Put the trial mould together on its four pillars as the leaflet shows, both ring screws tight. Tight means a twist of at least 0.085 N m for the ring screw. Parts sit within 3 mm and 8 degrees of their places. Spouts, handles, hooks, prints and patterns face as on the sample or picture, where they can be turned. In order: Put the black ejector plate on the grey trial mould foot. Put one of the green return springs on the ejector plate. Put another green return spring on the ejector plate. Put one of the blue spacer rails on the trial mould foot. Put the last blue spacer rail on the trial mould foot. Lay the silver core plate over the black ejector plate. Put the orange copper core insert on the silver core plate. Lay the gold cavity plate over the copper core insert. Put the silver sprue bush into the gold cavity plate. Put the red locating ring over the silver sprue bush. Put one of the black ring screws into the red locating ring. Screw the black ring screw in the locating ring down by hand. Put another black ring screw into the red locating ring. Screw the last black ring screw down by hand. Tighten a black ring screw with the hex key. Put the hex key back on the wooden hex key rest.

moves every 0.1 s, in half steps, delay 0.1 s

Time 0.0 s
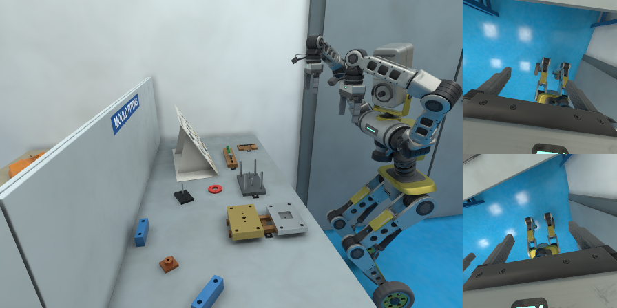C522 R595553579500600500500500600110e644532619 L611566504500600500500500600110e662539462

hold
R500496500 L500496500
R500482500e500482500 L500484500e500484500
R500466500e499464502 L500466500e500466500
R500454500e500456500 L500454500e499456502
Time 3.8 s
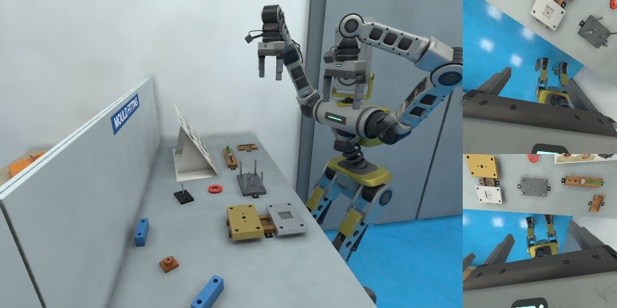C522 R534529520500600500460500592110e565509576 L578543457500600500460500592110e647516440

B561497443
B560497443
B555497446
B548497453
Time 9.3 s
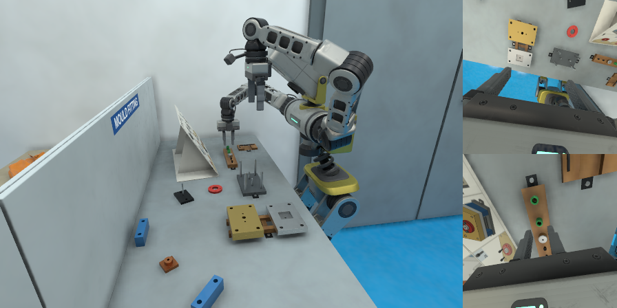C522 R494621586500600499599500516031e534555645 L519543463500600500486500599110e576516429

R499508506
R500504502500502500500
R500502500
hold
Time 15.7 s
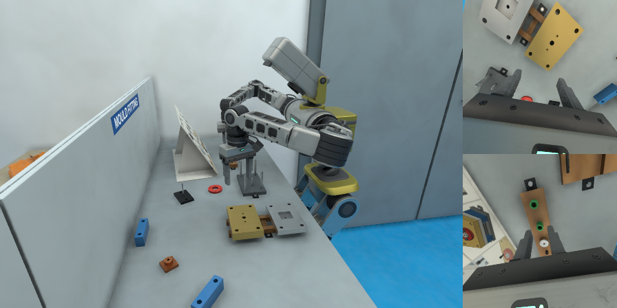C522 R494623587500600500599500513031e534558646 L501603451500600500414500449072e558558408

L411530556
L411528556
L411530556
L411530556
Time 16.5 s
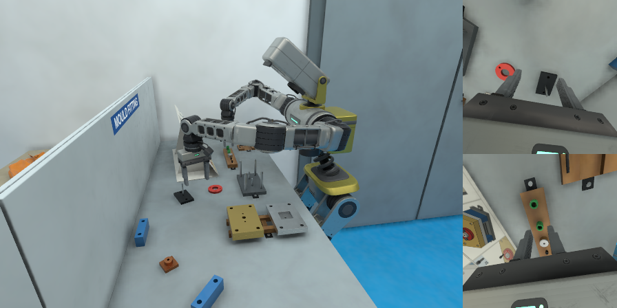C522 R494623587500600500599500513031e534558646 L463616476500600500414501449072e524561439

L445518535
L467510520
L483504508
L491502505
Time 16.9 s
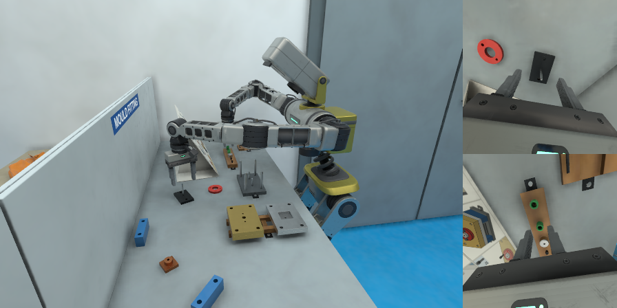C522 R494623587500600500599500513031e534558646 L451620484500600500414500449072e517565456

L495502503
L498500502
hold
hold
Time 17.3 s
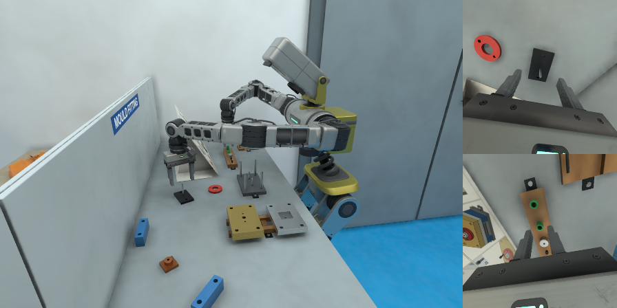C522 R494623587500600500599500513031e534558646 L449621485500600500414500449072e516565458

hold
L498514500
L498530500
L500546500
L500552500
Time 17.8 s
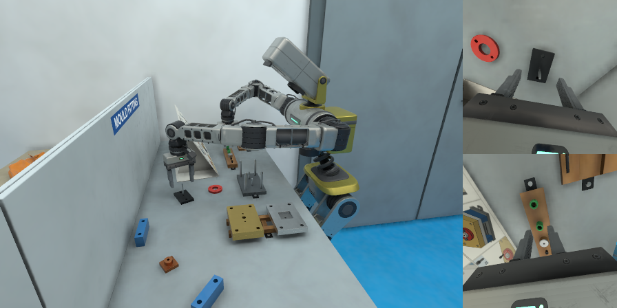C522 R494623587500600500599500513031e534558646 L449624485500600500414500450072e516567458

L498552500500502500500
L498546502
L500534500
L500524500
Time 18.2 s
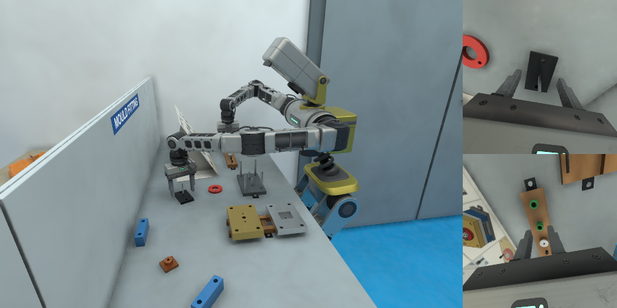C522 R494623587500600500599500513031e534558646 L449634485500600500413500450072e516572458

L500512500
L500506500
hold
L500500500500500500460
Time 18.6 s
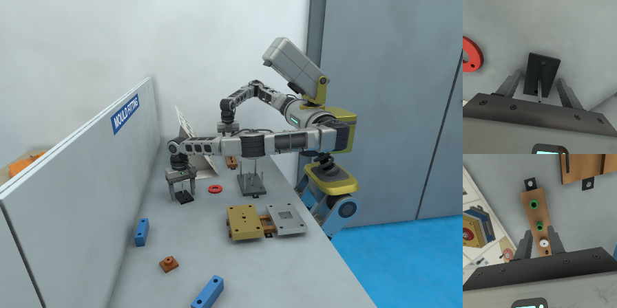C522 R494623587500600500599500513031e534558646 L449638485500600500413500450072e516574459

L500500500500500500460
L500500500500500500460
L500500500500500500490
L500500500500500500490
L500500500500500500490
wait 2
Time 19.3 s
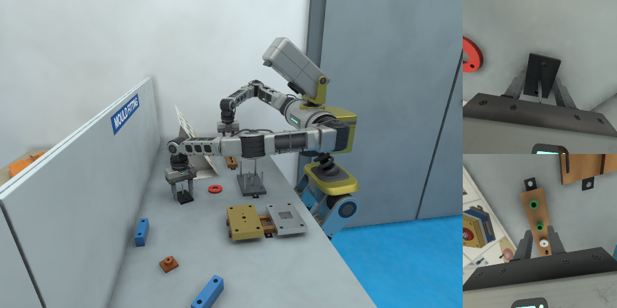C522 R494623587500600500599500513031e534558646 L449638485500600500413500450054e516574459

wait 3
L502482500500502500500
L510462503500504500500
L537448513500508500500
L568444522500512500500
L589450527500512500500e528454431
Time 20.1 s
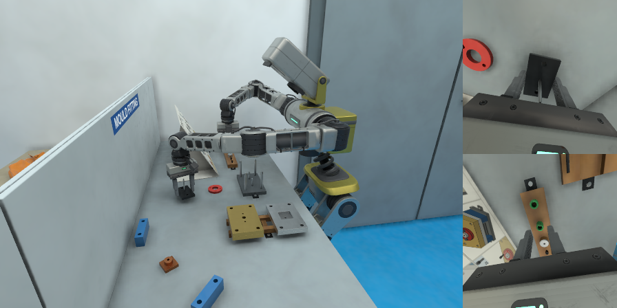C522 R494623587500600500599500513031e534558646 L452632486500600500412500453054e517570454

L597456530500512500500e531456440
L600460532500514498500e527464453
L600460532500514498500e525466463
L600460532500514498500
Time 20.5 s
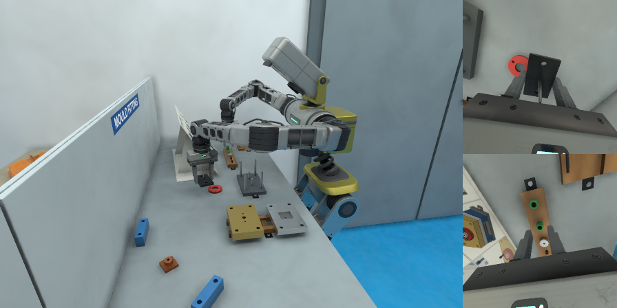C522 R494623587500600500599500513031e534558646 L472622492499600500407499462054e523561441

L602462533500514498500
L602462535500514500500
L600462534500514500500
L602470533500514498500
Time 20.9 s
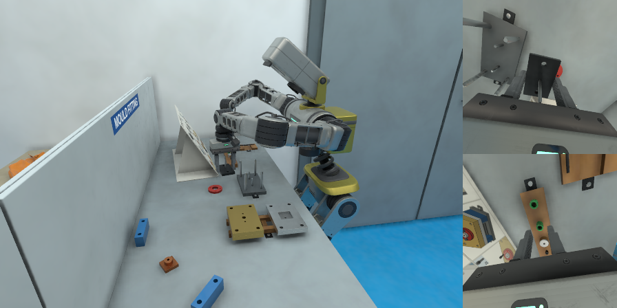C522 R494623587500600500599500513031e534558646 L494614499499600500404499472054e528555435

L601488528500514498500
L578524521500514500500
L550554515500512500500e491514507
L525554508500508498500
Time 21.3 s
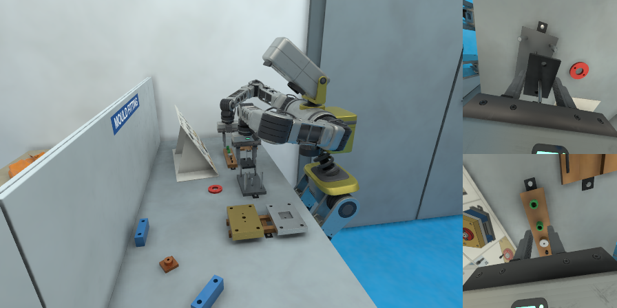C522 R494623587500600500599500513031e534558646 L515613505499600500402499483054e529553434

L508534503
L500518502500502500500
L500510500
hold
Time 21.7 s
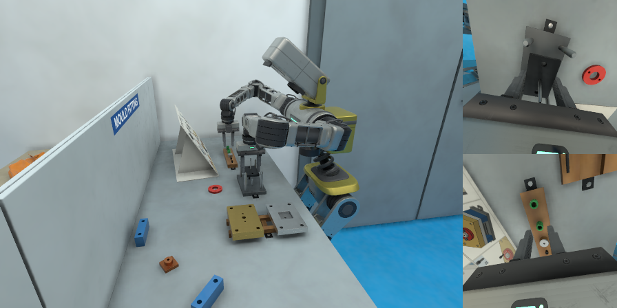C522 R494623587500600500599500513031e534558646 L518622506500600500401500487054e528556435

L500500500
hold
hold
hold
R502512500 L500504502502500500500
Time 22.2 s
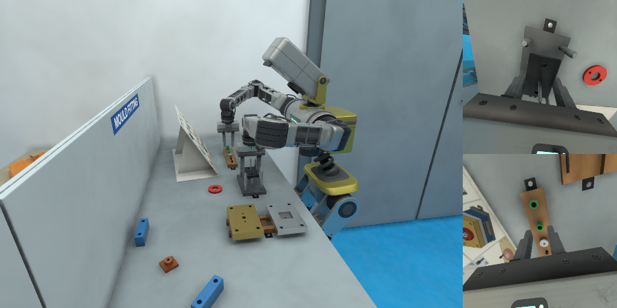C522 R494623587500600500599500513031e534558646 L518623506500600500401500487054e527557436

R502522500 L500512502
R500528500 L500514502
R500526500 L500514500
R500524500 L500520500
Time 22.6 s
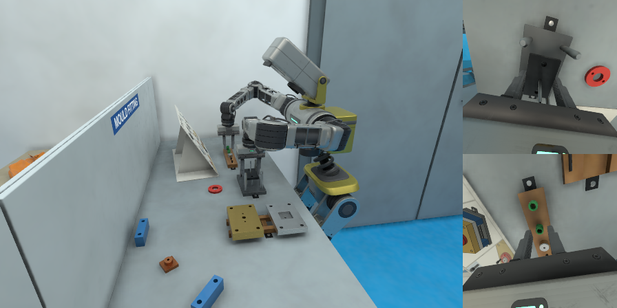C522 R494628587500600500599500513031e534559646 L518626506500600501401500487054e527558435

R500518500 L500528500
R500512500 L500528500
R500504500500500502469 L500526500
L500520500
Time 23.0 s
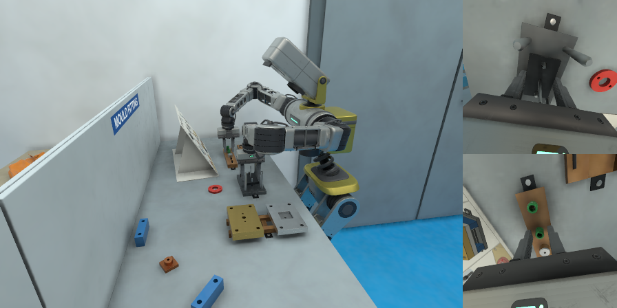C522 R494631587500600500599500513031e533560646 L518632506500600501401500487054e526561436

R500500500500500500500 L500512500
hold
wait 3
L500500500
L500500500500500500510
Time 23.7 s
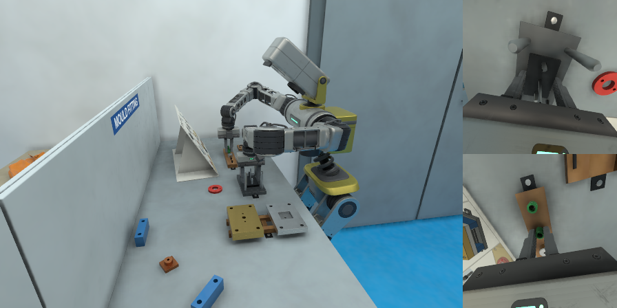C522 R494631587500600500599500513016e533560646 L518634506500600501401500487054e526563436

L500500500500500500508
hold
hold
R500498500 L500496500
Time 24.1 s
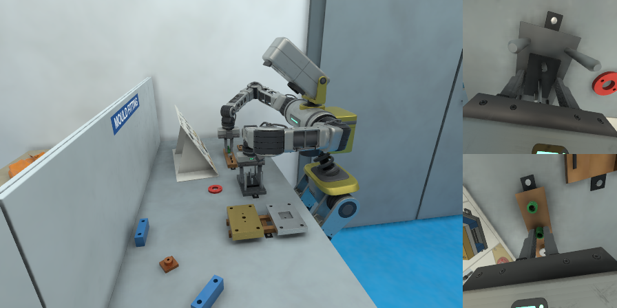C522 R494631587500600500599500513016e533560646 L518634506500600501401500487062e526563436

R500482500 L500482500
R503462494 L500460500
R508450471 L500432500
R516448444 L498412498e517450494
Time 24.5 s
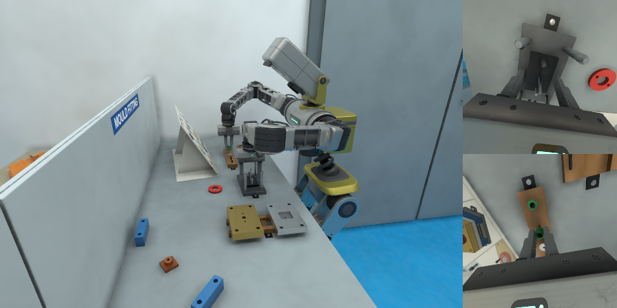C522 R495626586500600500599500513016e534559646 L518628506500600501401500487062e526561436

R522456418 L495410481500504500500
R525470405e446454438 L492422458498508500500
R529476397e444452427 L484460429498512500500
R529476397e449456420 L477496404496514501480
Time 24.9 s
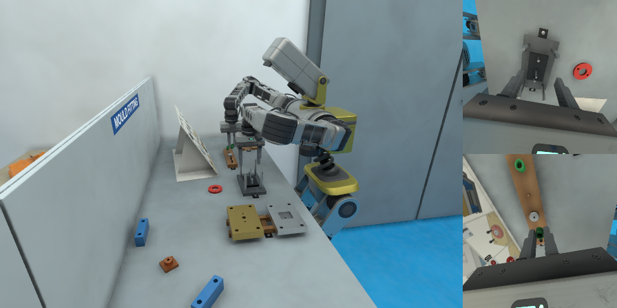C522 R500617568500600501599500513016e525551637 L516610500499600500400499491062e532552431

R529476397e453462415 L475514391496516501500
R527476397e458464409 L475514391496516501500
R529476397 L475512393496514501500
R529478397 L475512393496514501500
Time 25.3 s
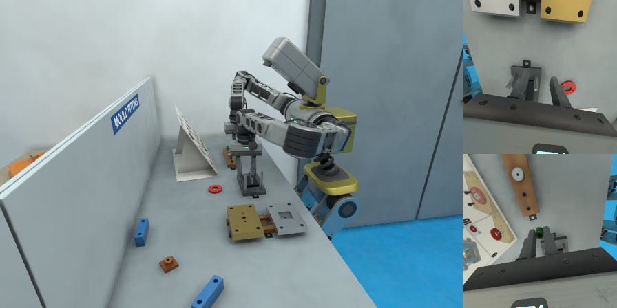C522 R506612545500600500599500513016e514542618 L511612477498600498400498502042e545556417

R526478399 L475514393496514501500
R526476399 L475512393496516501500
R528476399e496478398 L475512393496516501500
R528482399e502482397 L475512393496514501500
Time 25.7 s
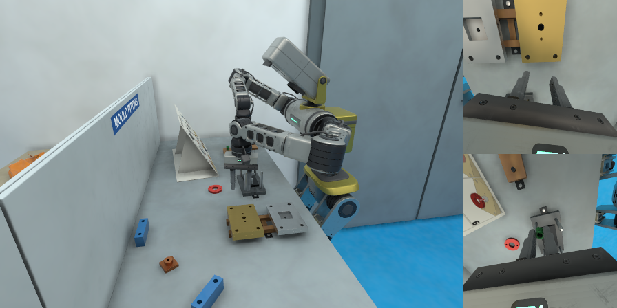C522 R512607523500600500599500513016e509537596 L505615454497600496401498513042e558562408

R526500399 L475512393494514501500
R525524407 L475512393494516501500
R518552432 L475512393496516501500
R510570459 L475512393496514501500e519500495
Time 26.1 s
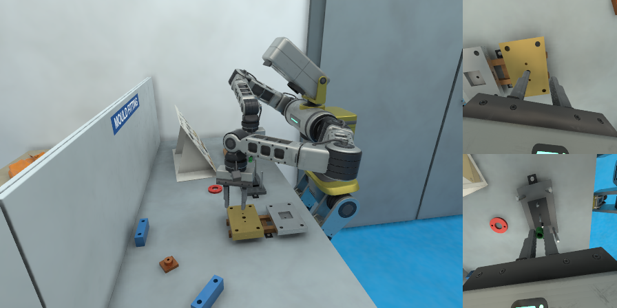C522 R518609502500600500599500513016e509536574 L500618430496600493403498524042e566566404

R505562480 L472512395496514501500e510498497
R501538494 L472512395496516501500
R500520500 L477512394494516499500
R500510502 L475510393494516501500
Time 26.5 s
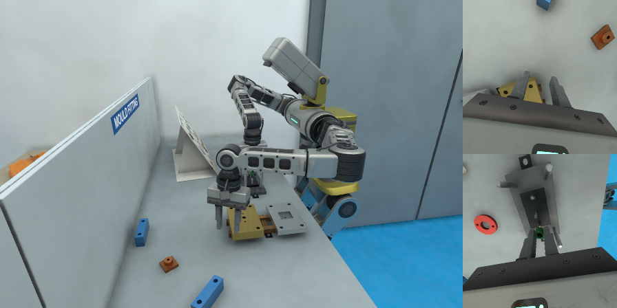C522 R519620498500600500599500513016e508542566 L494621407495599491406498535042e569567403

R500506502 L472512395494514501500
L472512395496514501500
L473512401496514499500
R500500500 L476510410496514501500
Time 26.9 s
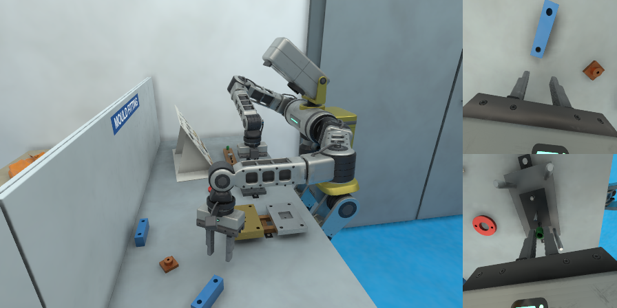C522 R519621498500600500599500513016e508543566 L489623384494599489410499545042e564568404

L481506435496510501500
L487504460496506501500
L491502481
L495500493498502500500
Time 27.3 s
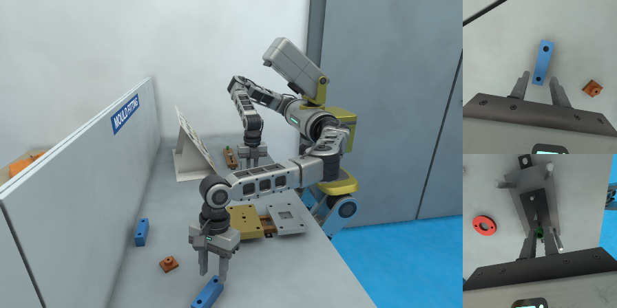C522 R519621498500600500599500513016e508543566 L486625371493599487413500550042e556569408

L498500500
hold
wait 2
R500506498
R500512498
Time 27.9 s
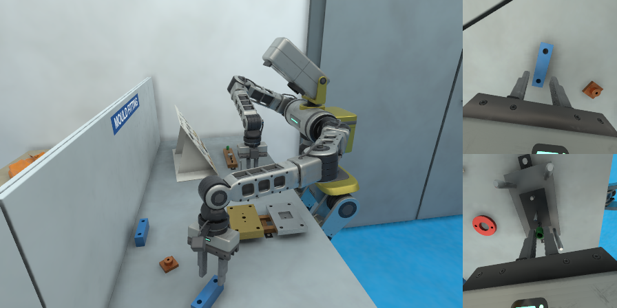C522 R519621498500600500599500513016e508543566 L485625370493599486414501551042e555569408

R500514498
R500514500
R500516500
R500520500
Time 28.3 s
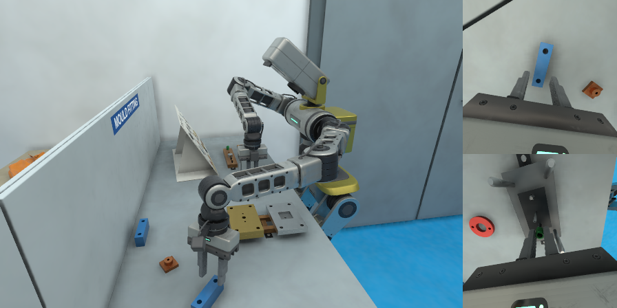C522 R519624498500600500599500513016e508544565 L485625370493599486414501551042e555569408

R500522500
R500520500
R500516500
R500510500
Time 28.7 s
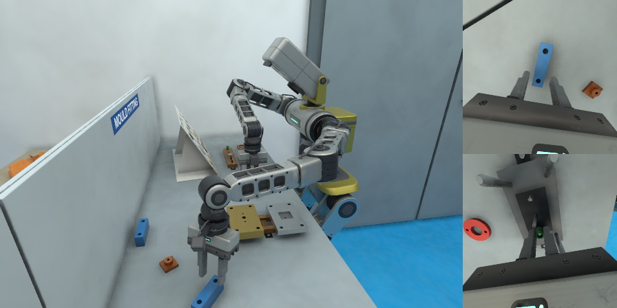C522 R519629498500600500599500513016e507546564 L485625370493599486414501551042e555569408

hold
R500502500
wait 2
R500502500500500500510
R500502500500500500508
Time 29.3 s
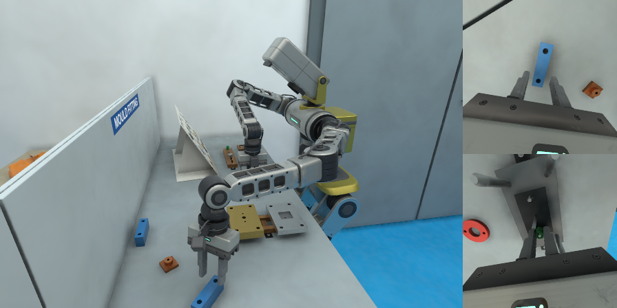C522 R519630498500600500599500513016e507547564 L485625370493599486414501551042e555569408

hold
hold
R500490500
R500470500
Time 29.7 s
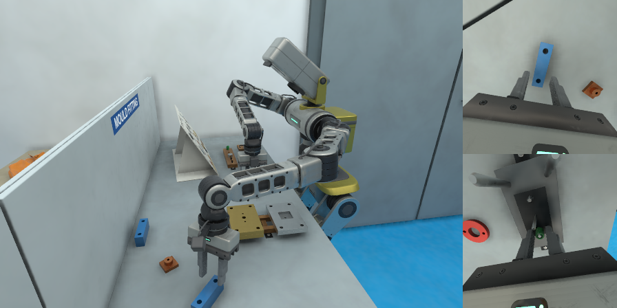C522 R519630498500600500599500513024e507547564 L485625370493599486414501551042e555569408

R500442500e511466510
R500416500
R493416519
R487440553
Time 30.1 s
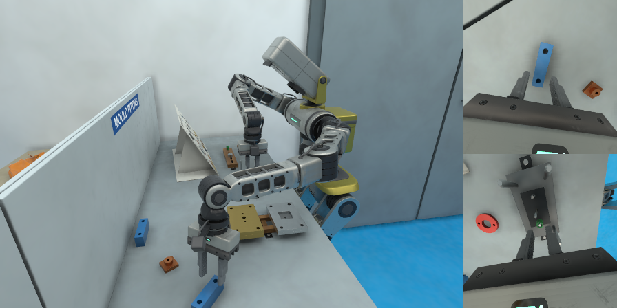C522 R519616498500600500599500513024e509541566 L485625370493599486414501551042e555569408

R478468584502500500507
R474492599
R473506605
R473510607
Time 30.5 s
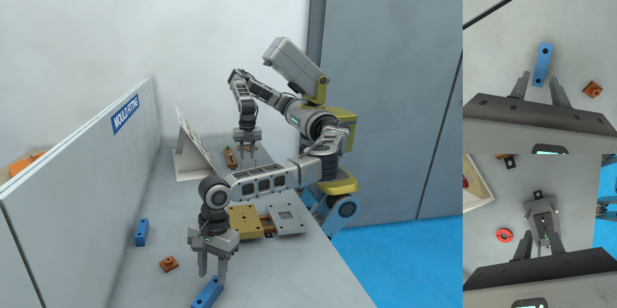C522 R514610517499600500599501513031e508537583 L485625370493599486414501551042e555569408

R473508607e515508609
R473508607e525510611
R473508607e531518607
R471510607e536526604
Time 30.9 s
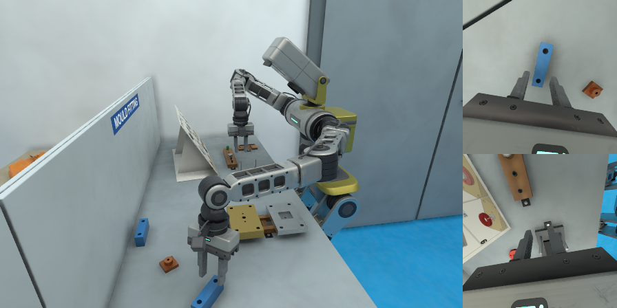C522 R508612540500600500599500513031e511539607 L485625370493599486414501551042e555569408

R471510607e544528601
R473508607
R473508607
R471508607
